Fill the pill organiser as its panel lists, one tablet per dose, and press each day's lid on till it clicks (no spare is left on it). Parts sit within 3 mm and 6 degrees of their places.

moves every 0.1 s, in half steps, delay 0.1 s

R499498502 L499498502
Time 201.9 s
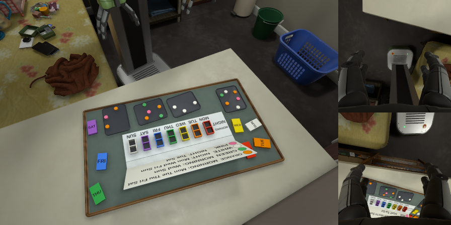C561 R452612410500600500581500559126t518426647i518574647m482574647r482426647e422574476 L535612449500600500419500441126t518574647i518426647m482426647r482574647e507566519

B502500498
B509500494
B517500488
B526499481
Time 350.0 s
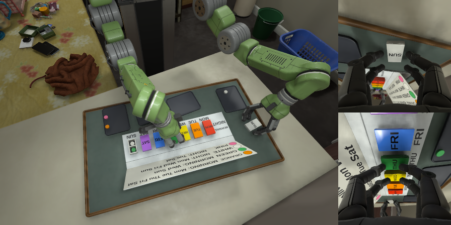C561 R509654313531595508475500597028t518473646i518517643m482521645r482480645e458616375 L586660325461590480547501412047t518531647i518468646m482469647r482532647e566617399

Rr500495501
Rt500501500i500509503m500504501 L496498500
L496498500
Rt500500499
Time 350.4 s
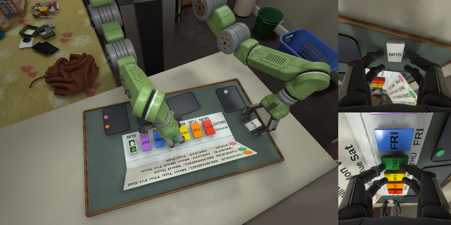C561 R509654313531595508474500597030t518473646i518519644m482527646r482475646e458616376 L585660325461590480547501412047t518531647i518468646m482469647r482532647e565617399

Rt500502500i500506502m500499500r500501500
Rt500503499i500503501m500496499r500504499
Rt500506499i500499500m500492498r500508498
R499500504t500504499i500501501m500495499r500505499 L497500501t500494500i500505500m500506500r500494500
R499494504t500496500i500510502m500506500r500493501 L496500500500502500500t500488500i500511500m500511500r500489500
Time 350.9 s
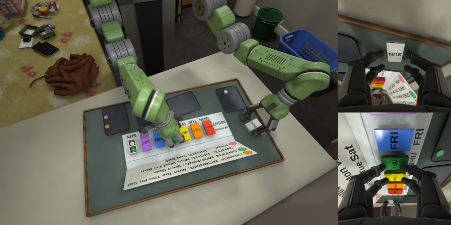C561 R509654313531595508474500597029t518473646i518518644m482521645r482481645e458616376 L585660325461590480547501412045t518530647i518469646m482469647r482531647e565617399

R497484503t500487500i500521503m500518502r500480502 L496500500t500487500i500512500m500512500r500488500
R492470503t500484501i500523502m500521502r500477502 Lt500489500i500512500m500512500r500488500
R482462502m500516501 Lt500499499i500499500m500505500r500494500
R470458501499500502500t500494500r500492500 Lt500496499i500503499r500498500
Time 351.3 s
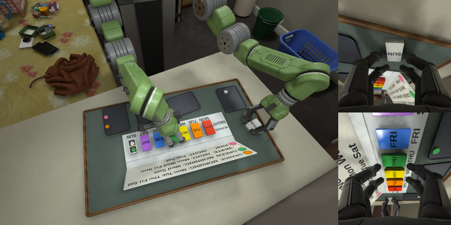C561 R507649313531595508475500597065t518458647i518540647m482540647r482460647e458614375 L585660324461590481546500411031t518523648i518476648m482482647r482518647e565617399

R452460501497500503500 Lt500492497i500508497m500504498r500496498
R438464500492502503500 Lt500488496i500513496m500509496r500491496
R426472502490504503500 Lt501487496i500517495m500512495r500488495
R422478502489504502500 Lm500509497
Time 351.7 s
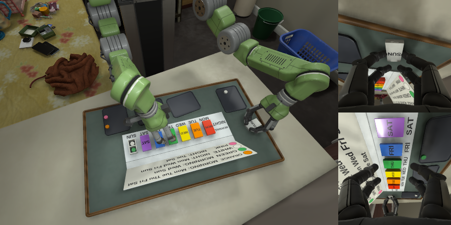C561 R495641313529596503476505597070t518457647i518543647m482543647r482457647e452612378 L585660324461590481546501411030t518521647i518476647m482490644r482510644e565617399

R423482500487504501500 L497494503r500496498
R423486500484504502500 L497482503t500488496m500501500r500499500
R423488500483502504500 L482464497500494500500
R422490502486502508500 L452452490500484500500t500491497i500512497m500497501r500503501
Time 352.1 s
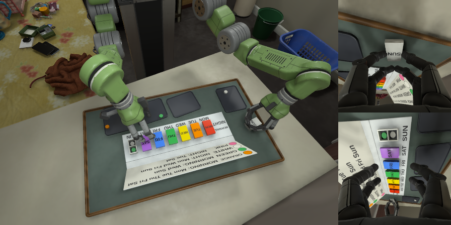C561 R478638312528596491479516596070t518457647i518543647m482543647r482457647e445614385 L583656324461590480547501412029t519521647i518476647m482493643r482508643e565616399

R420490502488502508500 L422452485498476499500t500494498i500509498m500493502r500506502
R420492502488502508500 L398464480500468500500t500493498m500495502r500505502
R423492500488502508500 L385476477500462500500t500492498i500512497m500498501r500502501
R423494500489502511500 L381482476500460500500t500491497i500513496m500502499r500498499
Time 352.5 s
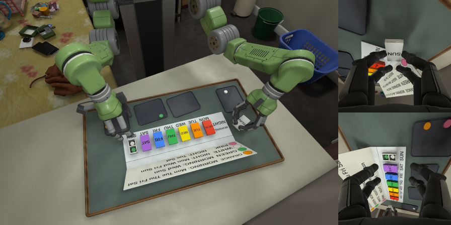C561 R461636312522596481479523595070t518457647i518543647m482543647r482457647e440615391 L563649320468590472566500425030t519521647i518475647m482488645r482512644e553622402

R423494500491500512500 L381488476499460502500t500494498i500510497m500499500r500501500
R425494499491500512500 L381492476499460502500t500493498i501511497m500499500r500501500
R425494499493500512500 L381494476499460502500t500492498i501512497m500501500r500499500
R423494500494500515500 L381494476499460502500t500490497i501514496r500497499
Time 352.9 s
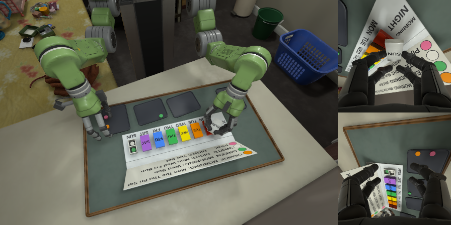C561 R444635312514596475477527593070t518457647i518543647m482543647r482457647e437614394 L537647314478590463586500448030t519521647i518476647m482488644r482512644e540627404

R423494500496502516500 L381494476499460502500t500491498i501512497m500501500r500499500
R425496501497502514500 L381496476499460502500t500491497i501514496m500502499r500498499
R425496501498500512500 L381498476499460502500t500492497i501512496m500499500r500501500
R423496500499500513500 L381500476499460502500t500491497i501514496m500501500r500499500
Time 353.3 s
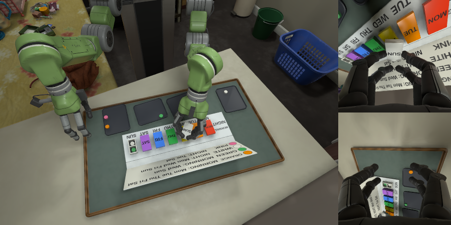C561 R426634312505596473475527593070t518457647i518543647m482543647r482457647e433613395 L511646308490590458597500476030t519521647i518476647m482490644r482510643e527627401

R425494499501500513500 L381500476499460502500t500490497i501515496m500502500r500498500
R428494498504500512500 L383500476499460502500t500489497i501516495m500504499r500497499
R434494498509502510500 L386502478500462500500t500488496i501517494m500504498r500496498
R447496499518502505500 L395504479500464500500i501517495
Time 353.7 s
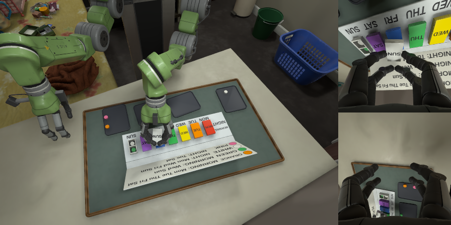C561 R410634311497597477473522594070t518457647i518543647m482543647r482457647e429610392 L486647303503590457600500506029t519521647i518476647m482493643r482508643e512622395

R464496499523502500500 L411506481499470502500i501517495r500499499
R479496498524502499500 L432510487499476502500i501516495r500499500
R489496500520502497500 L454512491499484502500i501516495
R495496502516500498500 L477514498497492501500i501516495
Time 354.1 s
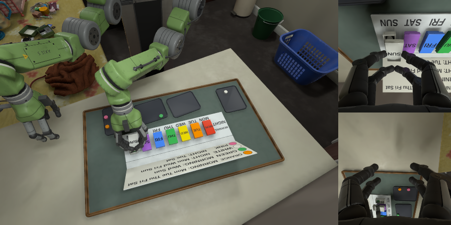C561 R404634311498600494475506597070t518457647i518543647m482543647r482457647e426600384 L470649299511590459597500524029t519521647i518476647m482493642r482507643e501614389

R497496501511500498500 L493510502497496501500t500490497i501514496m500499501r500501501
R501496503507500498500 Lt500493498i502510497m500495502r500505502
R501498503 Lt500494498i502509498m500494502r500506502
R501498503501500498500 Li502509498
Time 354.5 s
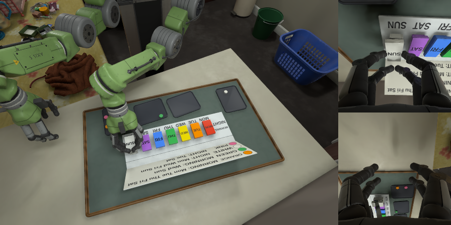C561 R404633311500600500474500597070t518457647i518543647m482543647r482457647e425596381 L468651299511590458597500526030t519521647i518476647m482490644r482511644e500614390

Li502510498
Li502510497
Li502510497
Li502510497
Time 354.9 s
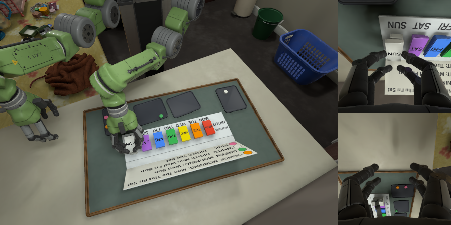C561 R403633311500600500474500597070t518457647i518543647m482543647r482457647e425596381 L468651299511590458597500526030t519521647i518476647m482487644r482513645e500614390

Li502509497
R503498503 L506500502i502509497
Li502509498
R503498503 L503498503i502509498
Li502509498
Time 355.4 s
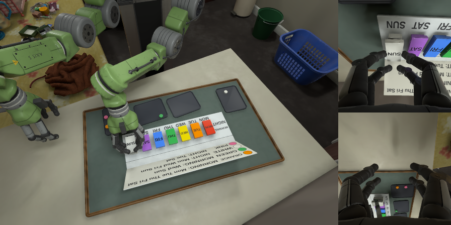C561 R404633311500600500474500597070t518457647i518543647m482543647r482457647e425596381 L469651299511590458597500526030t519521647i518475647m482487644r482513645e501615390

Li502510498
Li502510497
L504502501i502510497
L504506501i502510497
L503508503i503509498
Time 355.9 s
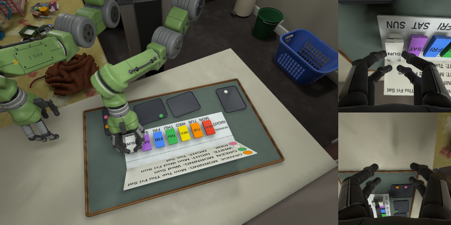C561 R404633311500600500474500597070t518457647i518543647m482543647r482457647e425596381 L469651299511590458597500526030t519521647i518476647m482487644r482513645e501615390

L503506503i503509498
L503504503i503509498
Li503510497
Li503510497
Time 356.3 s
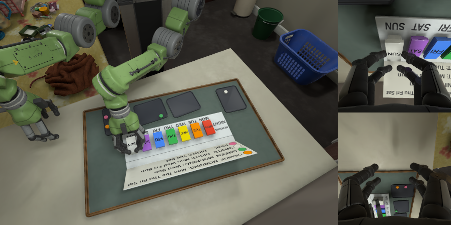C561 R404633311500600500474500597070t518457647i518543647m482543647r482457647e425596381 L470653299511590458597500526030t519521647i518475647m482487644r482513645e501615390

Li503510497
Li503509498
Li503509498
Li503509498
L499500502i503510497
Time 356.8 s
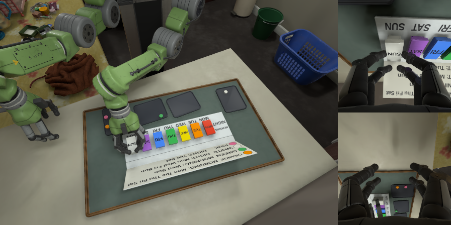C561 R404633311500600500474500597070t518457647i518543647m482543647r482457647e425596381 L470653299511590458597500526030t519521647i518475647m482487644r482513645e501615390

L499504502i503510497
L502506501500502500500i503510497
L502510501i503509498
L503508503i503509498
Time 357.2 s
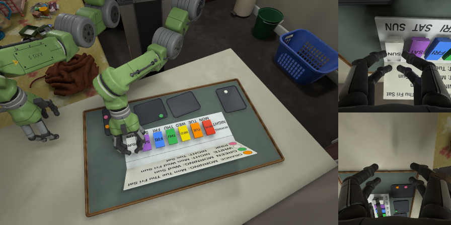C561 R404633311500600500474500597070t518457647i518543647m482543647r482457647e425596381 L469655299511590458597500525030t519521647i518476647m482487644r482513645e501616390

L500504504i503509498
L501500503i503510497
Li503510497
Li503510497
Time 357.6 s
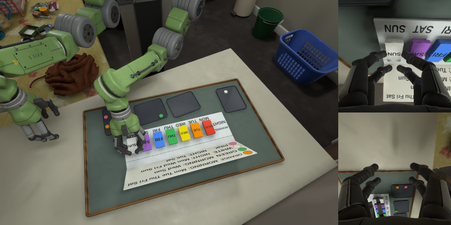C561 R404633311500600500474500597070t518457647i518543647m482543647r482457647e425596381 L469656299511590458597500525030t519521647i518476647m482487644r482513645e501616390

Li503509498
Lt500494498i503508498
Lt500498499i501503499
L501496503t500501500i500499500
Lt500501500m500499500r500501500
Lt500502500i500498500m500497500r500503500
L501494503t500502500i500498500m500496500r500504500
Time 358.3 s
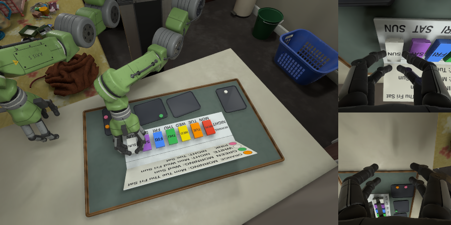C561 R404633311500600500474500597070t518457647i518543647m482543647r482457647e425596381 L469655299511590458597500525033t519523647i518474647m482487644r482514645e501616390

L501488503t500504500i500496500m500494501r500506501
L501484503t500507500i500493500m500488502r500512502
L499486504t500505500i500496500m500488502r500512502
L499490504t500503499i500499500m500490501
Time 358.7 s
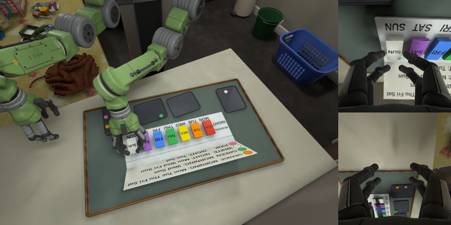C561 R404633311500600500474500597070t518457647i518543647m482543647r482457647e425596381 L469653299511590458597500525043t519529647i518469647m482479646r482522646e501615390

Li500502499r500505500
Li500502500
hold
Lt500499500i500501500m500501500r500498500
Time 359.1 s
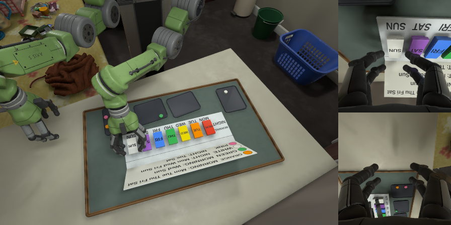C561 R404633311500600500474500597070t518457647i518543647m482543647r482457647e425596381 L469652299511590458597500525044t519530646i518470647m482471646r482529646e501615390

Lt500495500i500505500m500504500r500495500
L501496503i500505500
Lt500495500i500505500m500504500r500495500
Lt500496500i500505500m500504500r500495500
Lt500496500i500505500m500504500r500495500
